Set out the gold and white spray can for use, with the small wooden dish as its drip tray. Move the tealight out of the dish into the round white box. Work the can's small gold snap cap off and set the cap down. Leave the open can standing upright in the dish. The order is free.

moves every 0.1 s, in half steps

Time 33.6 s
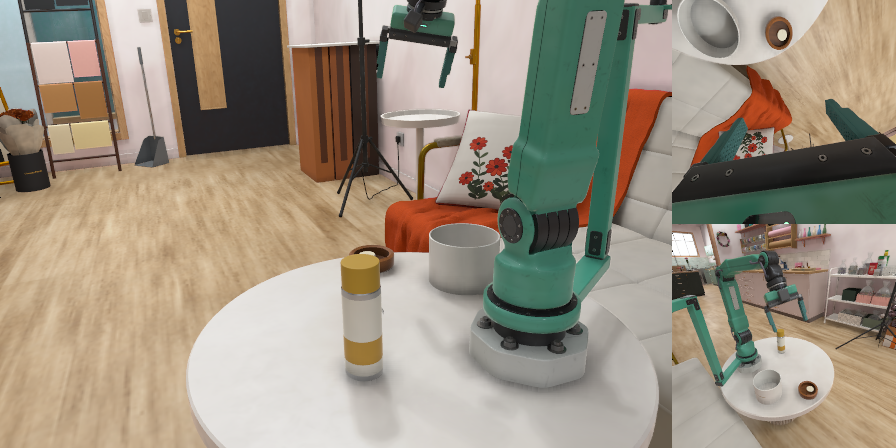C519 R534524521486592538402481510110

hold
R497506501499504502500
R496518500495512504500
R490540501491526509500
R483566502483540514460
R476588502479556518460
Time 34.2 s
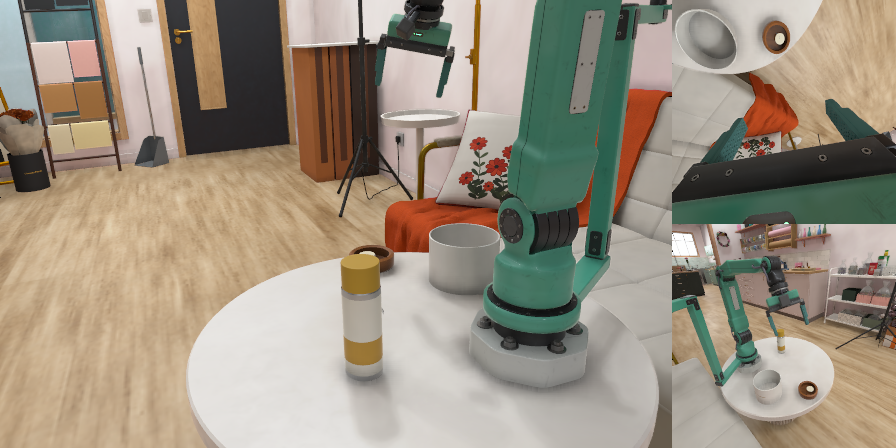C519 R533530521486593535405477523104

R471604502476566519460
R469612501475574520461
R469614501474576518500
R469614503475578516500
R469614503476578514500
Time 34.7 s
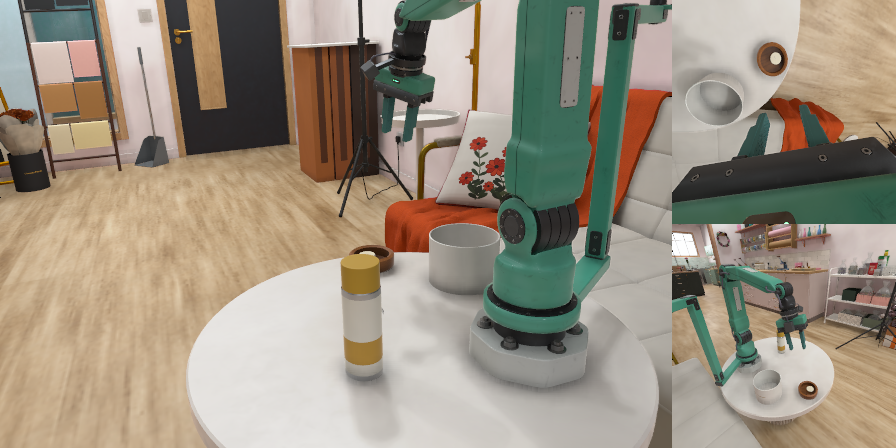C519 R526553522489596524434475571043

R469616503477580512500
R469614501476580510500
R469614501478582506500
R469614501479582504500
R469614501480582503500
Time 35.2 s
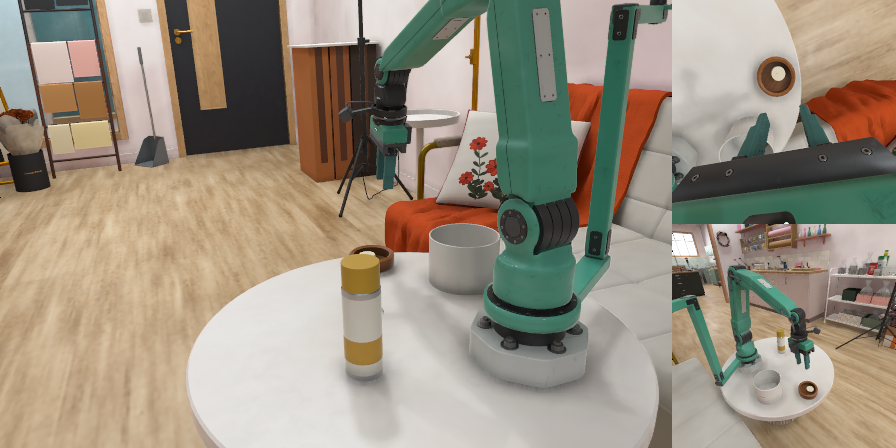C519 R520578522494599512488487598043

R471614502481582501500
R471608502483578497500
R473602503486574497500
R477582503489560496500
R485560503493544496500
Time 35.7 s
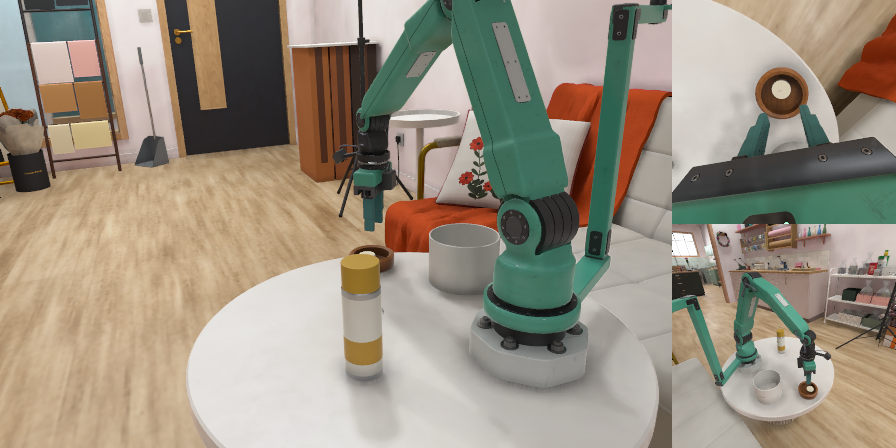C519 R514601523499600502543499590043

R490534501497526498500
R496516500
R497504501500504500500
hold
R500500500
hold
R500502500
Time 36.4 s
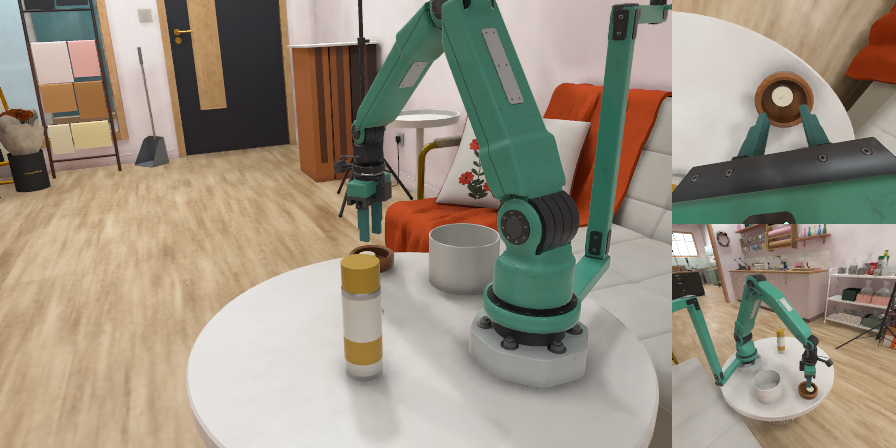C519 R513605523500600500553500585043

R500512500
R499524502
R499538502
R499548502
R499552502
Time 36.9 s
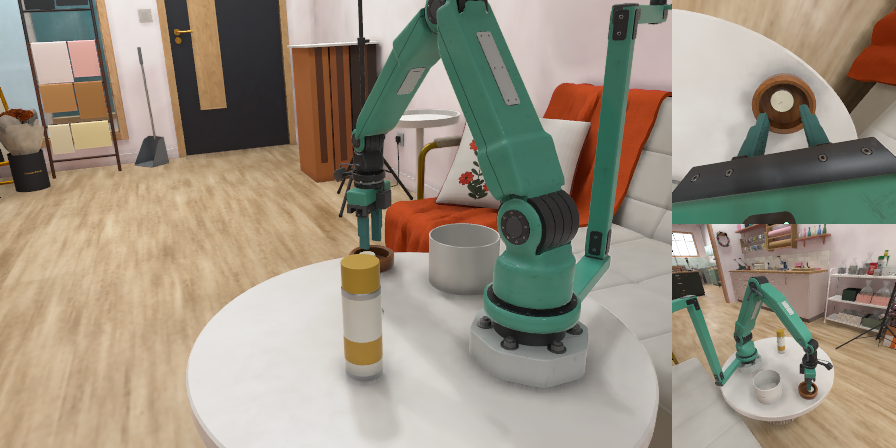C519 R512611523500600500553500585043

R497548501
R494534503
R490520506500498500500
hold
hold
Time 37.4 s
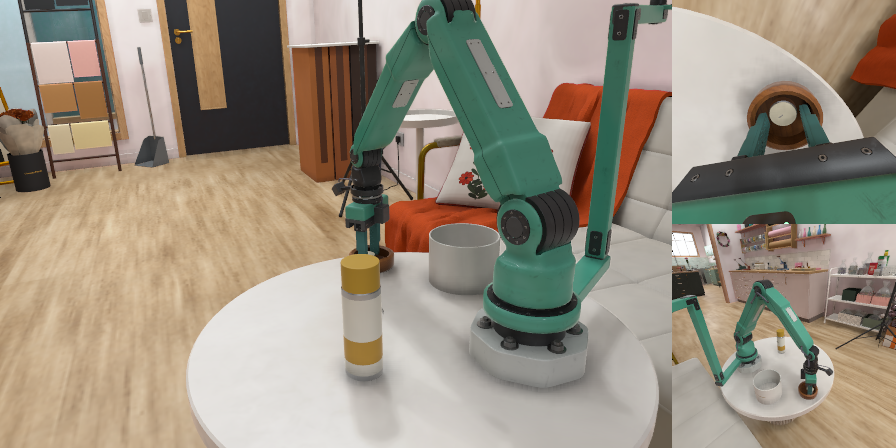C519 R511618524500600500552500585043

R497500501
hold
hold
R500500500500500500497
hold
hold
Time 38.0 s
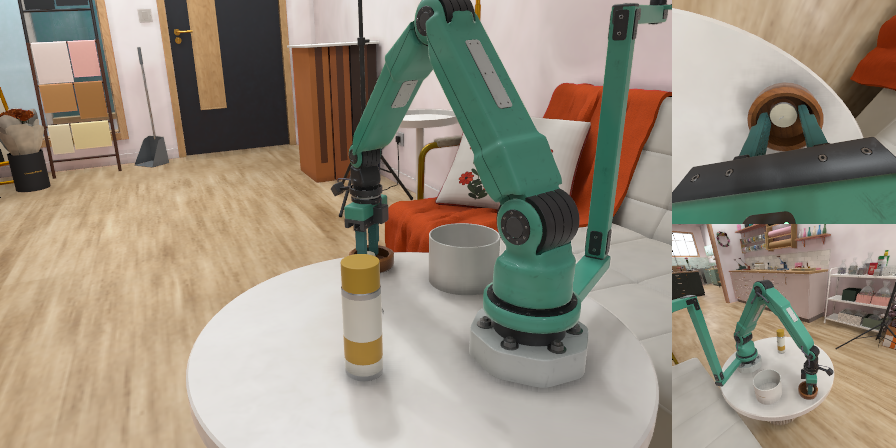C519 R511618524500600500552500585040

R500500500500500500497
hold
R500500500500500500497
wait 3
R500492500500502500500
R500478500
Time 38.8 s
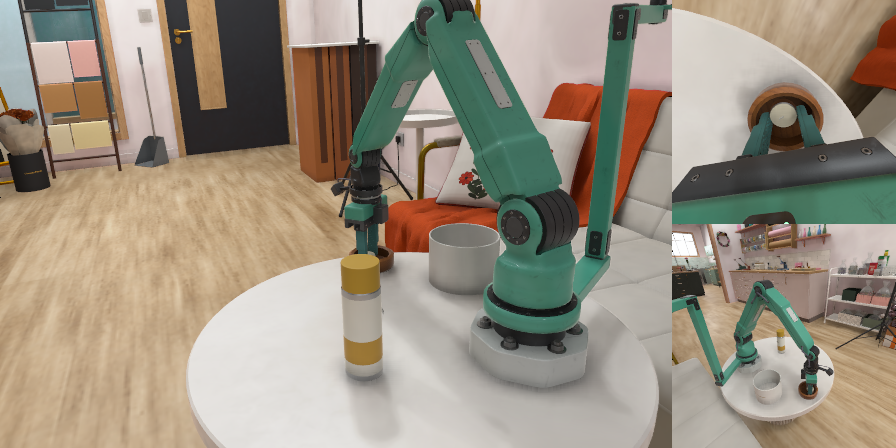C519 R511618524500600500552500585036

R504454497500506500500
R510426494500512500500
R528410483500520500500
R550404473500528500500
R571410460500534500500
